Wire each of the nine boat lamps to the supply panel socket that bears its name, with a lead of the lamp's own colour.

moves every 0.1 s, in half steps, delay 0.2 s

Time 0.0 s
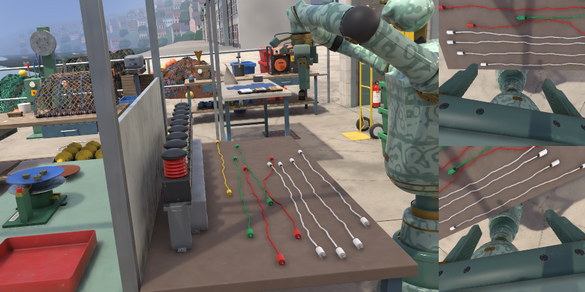C515 R581557660500600499517501599110e625517715 L564547589500600499516501599110e589503522

hold
R503492500e504488498 L503492500e507484501
R503478500e511468497 L503478500e519460503
R504466498e512452495 L503466500e523446504
R501466499e511454494 L503466500e519450506
R500478500e507468495 L500480500e512466505
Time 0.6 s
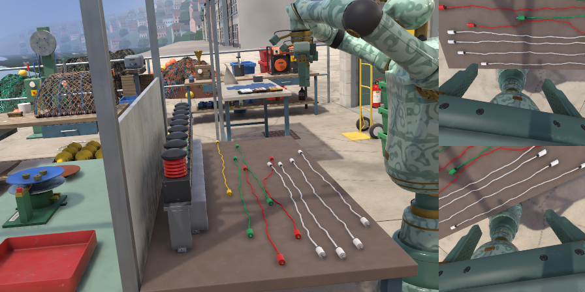C515 R581554660500600499517501599110e626514715 L564544589500600499516501599110e591499523

R497496500e504486498 Le506486502
hold
hold
hold
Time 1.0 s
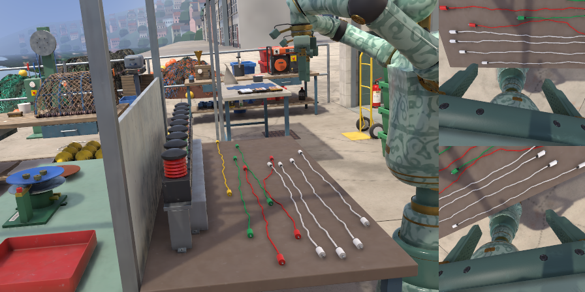C515 R581551660500600499517501599110e628507714 L564541589500600499516501599110e594491524

hold
R496502507502500504487 L496504502502500504487
R488508513500498508474 L489512506502502510474
R479514524501498514500 L481522512504502514500
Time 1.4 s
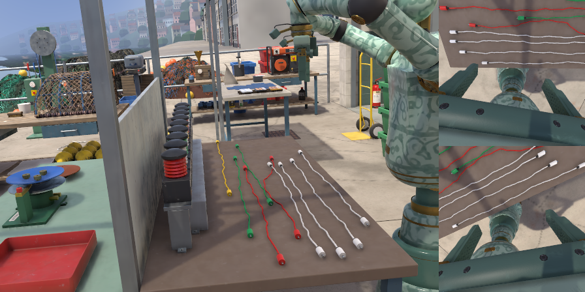C515 R581551660500600500517501599109e628507714 L564541589499600500516500599110e594491524

R471518533503498521488 L474530517505504521488
R463524542504496528500 L466538520506504527500
R456528546503494532487 L462542522507504531487
R455528548502494534500 L460544524509504532500
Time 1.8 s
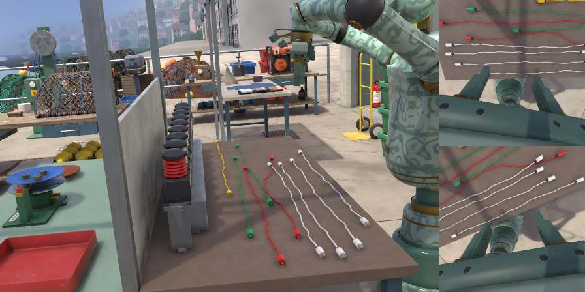C515 R575554666487599501515501599072e630509717 L559546592486599503518500598072e592494523

R455528551503496535487 L460544524508504534487
R455526551505496534500 L460544524508504534500
R453526549505496534488 L459544525508504534488
R455526548503496532500 L457544524508506534500
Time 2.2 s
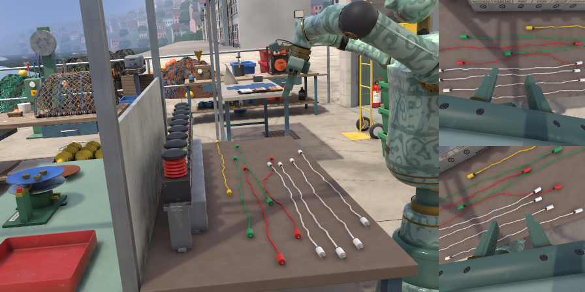C515 R565561677463593503511501599046e637517724 L550556597463593508521500598046e588499523

R457526548503496532500 L460542524507506531500
R461524543503496530500 L466536520507504528500
R467518537503496527500 L471530517507502525500
R477512525501498520500 L481522512505502518500
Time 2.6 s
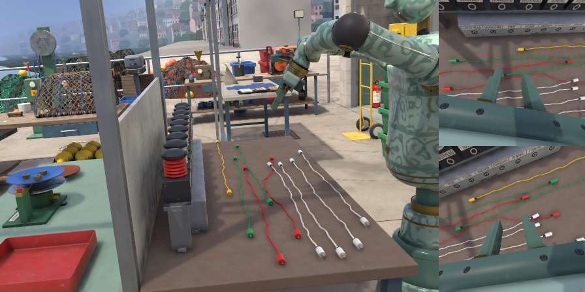C515 R556567688442581504507501600034e643525730 L541566602444581514525500597034e584506524

R487508515502498513500 L488514508502502513500
R493504507 L495508503
L500502500
hold
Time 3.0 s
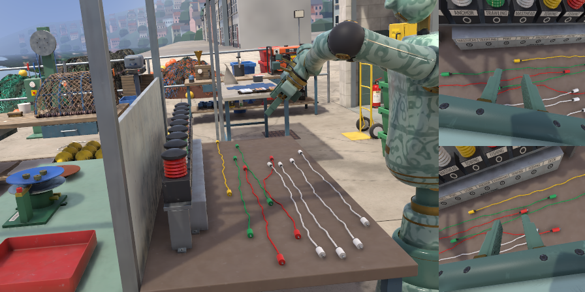C515 R551570693432573504505500600034e647531732 L537570605434573517526501597034e582511526

hold
R501498499
hold
R501498499
R501498499
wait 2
B500497502
B501489507
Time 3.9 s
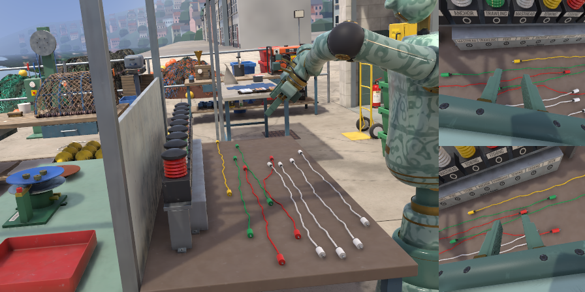C515 R551570693432573504505500600034e647531732 L537570605434573517526501597034e582512526

B503478515
R500500506 B505468522
B506459528
B506453532
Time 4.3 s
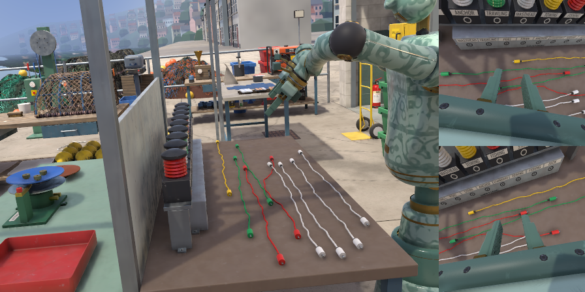C515 R549569694432573503503499600034e644531736 L537570606434573516524500597034e584512529

B507450535
B507449535
B507452533
B506458529
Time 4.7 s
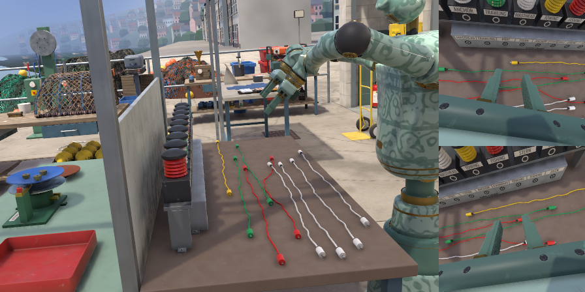C515 R540569702432573496494499600034e631531752 L537570613433573510515500599034e590512540

B505466524
B503476517
B501487509
hold
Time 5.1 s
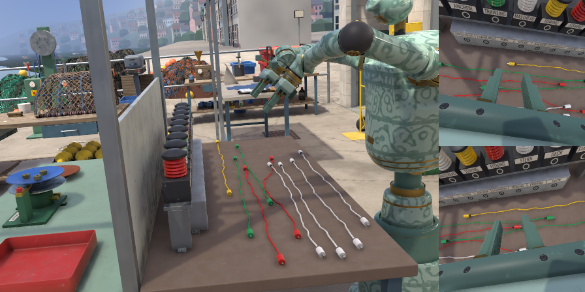C515 R531570709433573490485500599034e618531767 L536570620432573503506501600034e596512551

hold
hold
hold
hold
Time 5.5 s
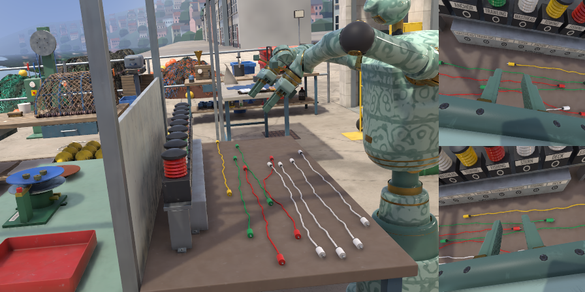C515 R530570709433573489483500599034e615531769 L536570621432573502504501600034e597512554

hold
hold
hold
Le491538489
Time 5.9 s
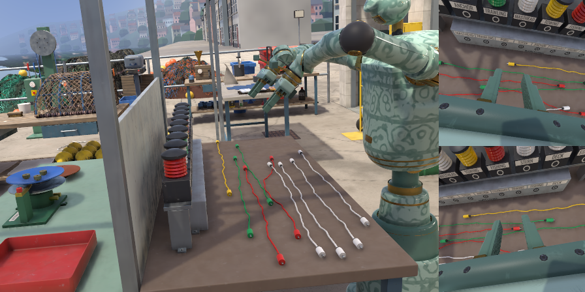C515 R530570709433573489483500599034e615531769 L536570621432573502504501600034e597512554

L501498501e485570481
Re499502501 Le483588483
Le487590488
L499498499e489594498
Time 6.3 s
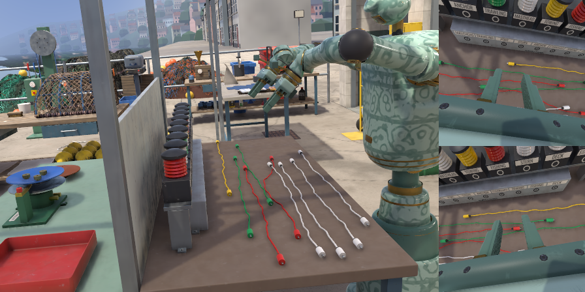C515 R530570709433573489483500599034e615531769 L536570621432573502504501600034e595519551

Le493592502
Le495592512
Le498592520
Le501592525
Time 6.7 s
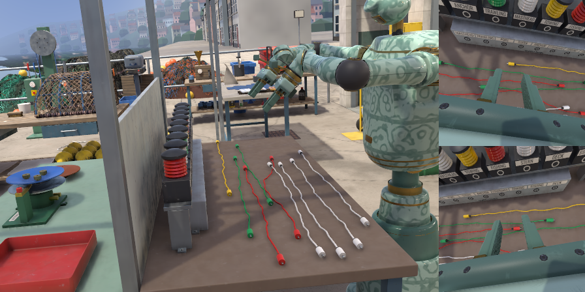C515 R530570709433573489483500599034e615530769 L536570621432574503504501600034e593538550

L501498499e505590534
L500498500e510588543
L499500499500498503500e514584550
Le511558539
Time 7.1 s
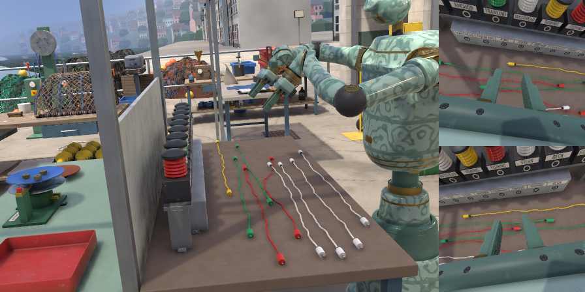C515 R530570709433573489483500599034e615530769 L536570621433574503505501600034e593558556

hold
hold
hold
L501500499
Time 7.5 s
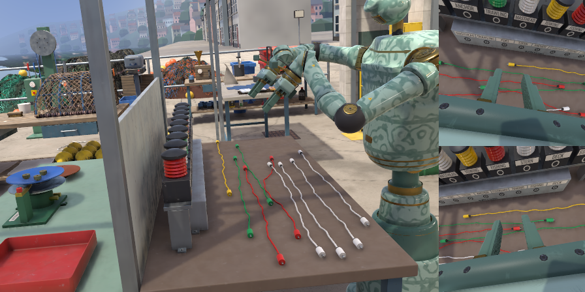C515 R530570709433573489483500599034e615530769 L536570621432573502504500600034e595570563

R501504499500504500500 L502504491500496500500
R503512497500510500500 L504512480501490499500
R504524496499518499500 L506522463501484499500
R504532496497524497500 L507530447501476499500
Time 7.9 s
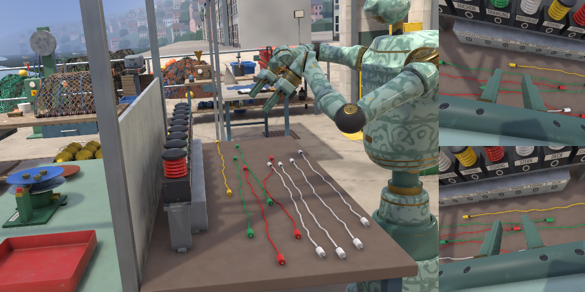C515 R530570709433573490485500599034e615530769 L536571619432573501502500600034e595570563

R504540493497530497500 L507538434503470497500
R505548491499534499500 L510546426503466497500
R508548491499536499500 L509548420503464497500
R509548490497538497500 L511548421503462497500
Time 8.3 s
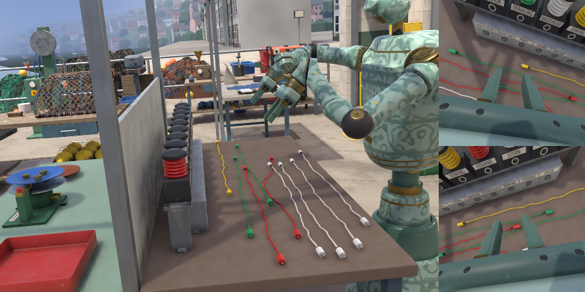C515 R531578708433574502505501600034e611531766 L537578607434574489483499598034e599573557

R508548491497538497500 L511548421503462497500
R508550491497536497500 L511546421500464497500e530524476
R509550490498536496500e459502456 L512546423500464497500e530522476
R509550490498536496500e457490449 L513548426503464497500
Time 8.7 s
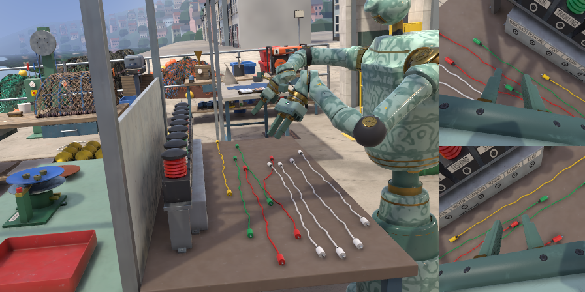C515 R532589706437575519532503595034e602533759 L540589590441576473456497590034e605578549

R511548491497536497500e460488446 L512548423503462497500
R511550491497536497500e461490441 L512548423503462497500
R511548491498536496500e464492441 L513546426503464497500
R512548489498536496500e467506441 L514546424503464497500
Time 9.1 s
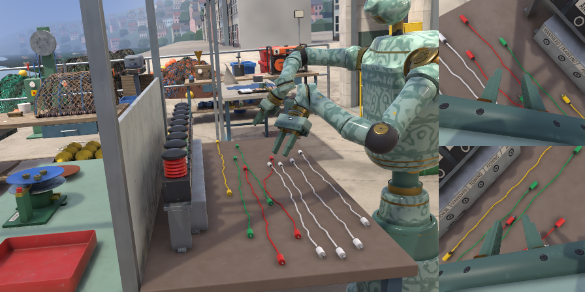C515 R534601704447577534557503582034e593533748 L542599573452577459433497574034e611582544

R512548489497536497500 L514546424501464499500
R512550489497536497500 L514546421501466499500
R512550489497536497500 L515544420503468497500
R512550487498536496500e482526451 L514540418503470497500
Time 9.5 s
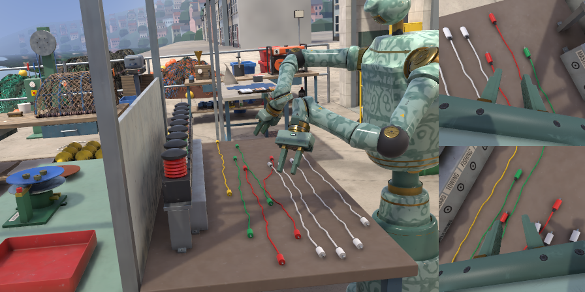C515 R536610702458579545575503566034e586534736 L545608558464579450417497556034e617584539

R512550487498536496500e483526450 L513536416501474499500
R513548488497536497500 L515534414501476499500
R513548488497536497500 L515534411501476499500
R512548487497536497500 L515532411501476499500
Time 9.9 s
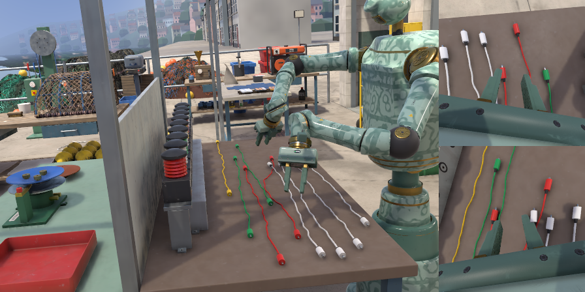C515 R539623699476580554592501539034e582541726 L548619538478580444406498534034e622584534

R511544488497532497500 L515534411501476499500e514484478
R509536490499526499500 L515534411501476499500
R507526493499520499500 L513532413501478499500
R505516497499512499500 L513532416500478500500
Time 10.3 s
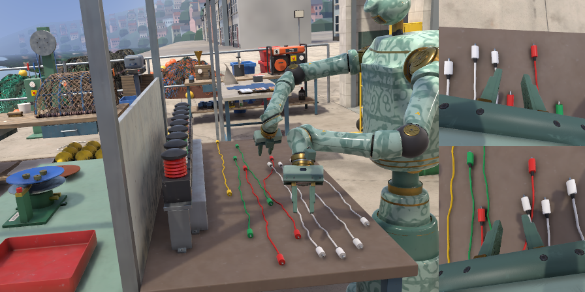C515 R541632697490582557599500517034e581550718 L551626521489581443402499518034e626582529

R501506499 L511528424501480501500
R501502499 L512524436503482500500
R501500499500500500500 L509516454500488500500
L505510473500492500500
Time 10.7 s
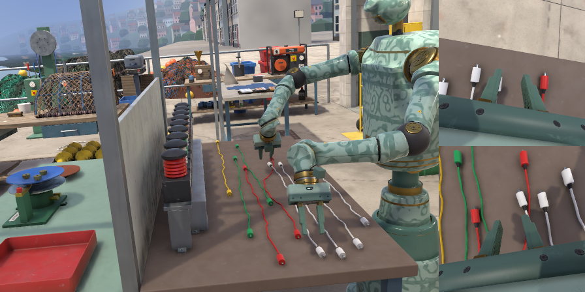C515 R542636696496582557600500507034e581554714 L554634500500582443400500499034e626580528

R501498501 L502504489
L500500497
hold
hold
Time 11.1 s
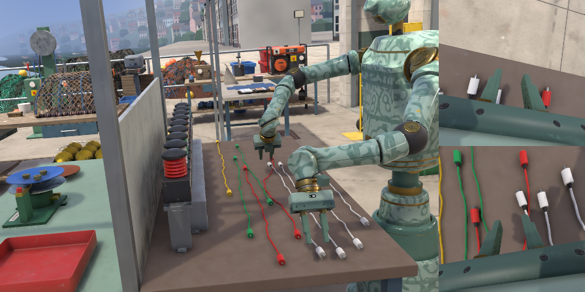C515 R542636696496582557600500507034e581554714 L555636495504582443400500494034e625579528

hold
hold
R500500503
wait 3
B501500500
B505499500
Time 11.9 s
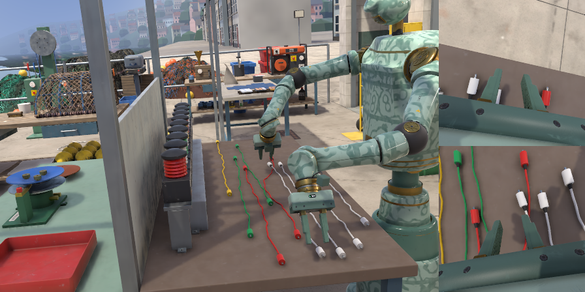C515 R542636696496582557600500507034e581554715 L555636495504582443400500494034e625579528

B509497499
B514495499
B518495499
B521494499
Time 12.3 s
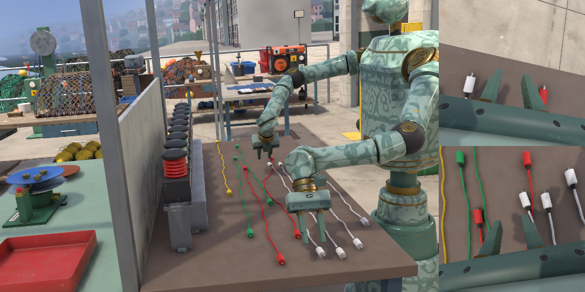C515 R539636697496582557600500506034e579554715 L552636496503582443400500494034e623579529

B522493499
B523493500
L501498501 B523493499
B521494499
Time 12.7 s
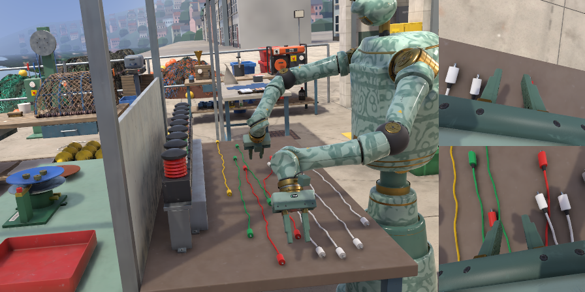C515 R530636700497582557600500506034e570554718 L542636498503582443400500494034e614579531

B518495499
B514496500
B510497500
B505498500
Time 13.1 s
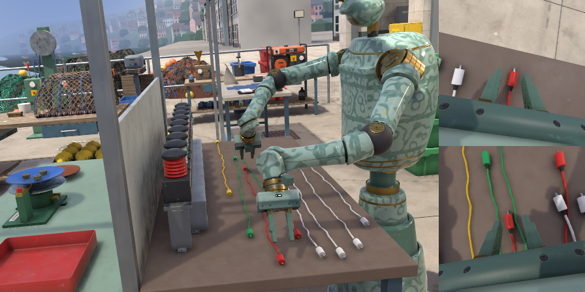C515 R522636702497582557600500506034e561554720 L534636500503582443400500494034e604579533

hold
hold
hold
hold
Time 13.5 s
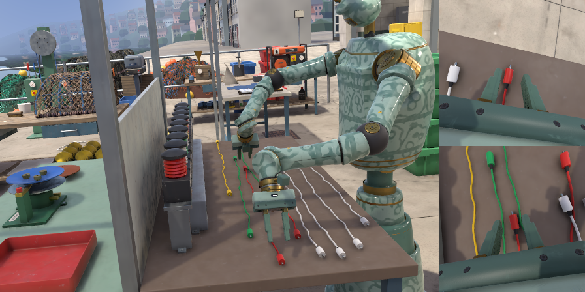C515 R519636703497582557600500506034e558554721 L531636501503582443400500494034e601579534

R500500500500500500494 L500502500500500500493
R501506501501500496500 L501510499
R500514503501498490491 L503522497
R499524501500498482500 L502536494
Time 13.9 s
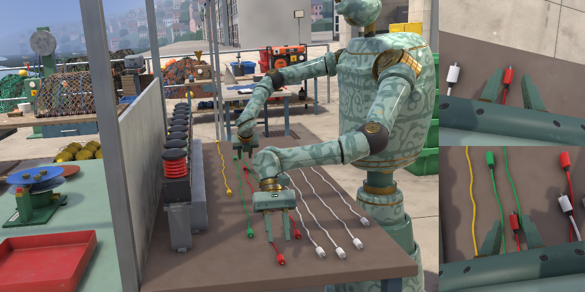C515 R519636702497582557600499506028e559554721 L531636501503582443400500494027e601579534

R497532503501498477500 L501546493
R499538504502498480500 L501542496
R500536503501498487500 L501530499
R501528501500498494500 L503518500
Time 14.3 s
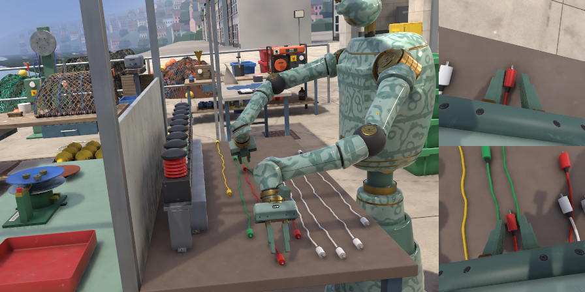C515 R519642703508581558599485507025e559558715 L532645500503582443400500494027e600581536

R501520501 L501512501499498501500
R500512500500500500500 L500506500
R500508500 L500504500500500500500
R500506500
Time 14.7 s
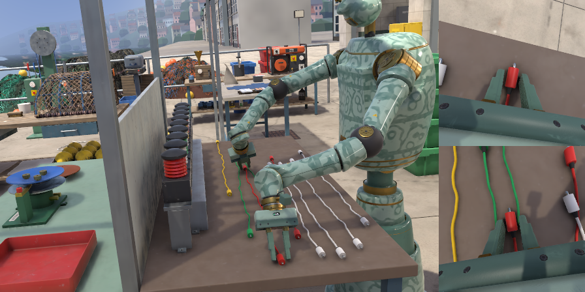C515 R519648704511580559598481508025e560564710 L532649500503582443400500494027e599583538

hold
R500502500
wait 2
R493502499
R487502497
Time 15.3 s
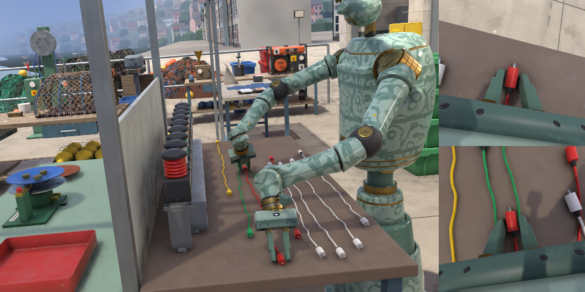C515 R519649704511580559598481508025e561565708 L532649500503582443400500494027e599583539

R483502498499498501500
R483502498498498506500
R487504499498500514500
R494504500499500523500
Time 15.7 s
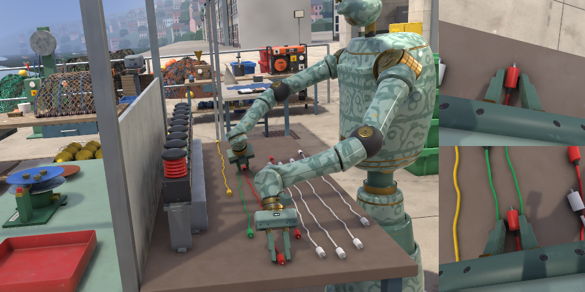C515 R517648703511580559598481508025e561566706 L532649500503582443400500494027e599583539

R499504501497498524500
R500504500497500519500
R500502500498500511500
hold
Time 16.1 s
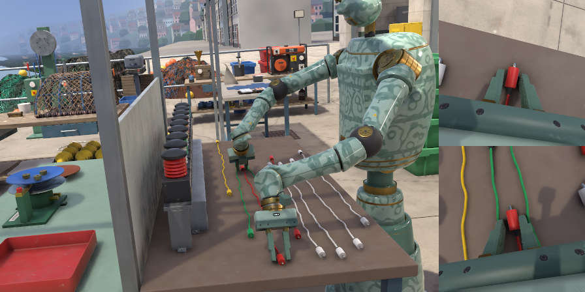C515 R515649703499582557599495509025e560564712 L532649500504582443400500494027e599583539

hold
R500500500500502500475 L500500500500500500473
hold
hold
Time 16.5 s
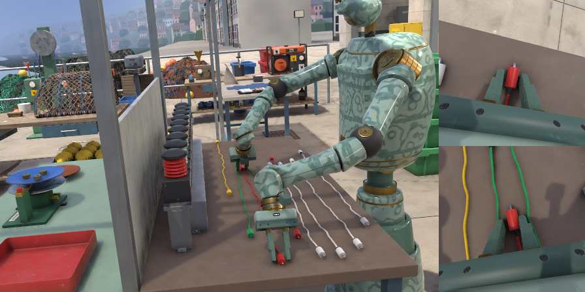C515 R515650703495582557600500509025e560564714 L532649500504582443400500494027e599583539

hold
hold
hold
R501492499500496500500 L501490501500502500500
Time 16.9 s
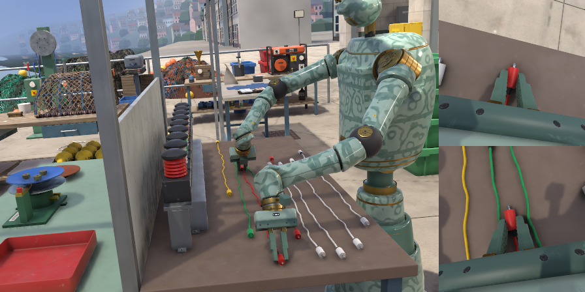C515 R515650703495582557600500508016e560564714 L532649500504582443400500494016e599583539

R500478497500492500500 L500478503500506500500
R500460494500488500500 L499462507500512500500
R500448492500484500500 L499448510500518500500
R500436492500478500500 L498436509500524500500
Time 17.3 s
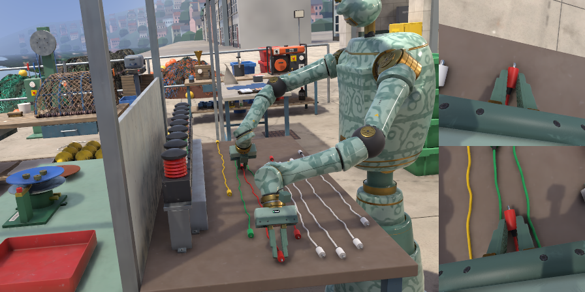C515 R515648703493582557599500511016e560562715 L532647500502582443400500496016e600582537

R498428490500472500500 L498430509500528500500e529470459
R497426492501470499500 L498428509500528500500
R497428495501470499500e500448530 L496426507500530500500
R497430495500470500500 L495428506500532500500
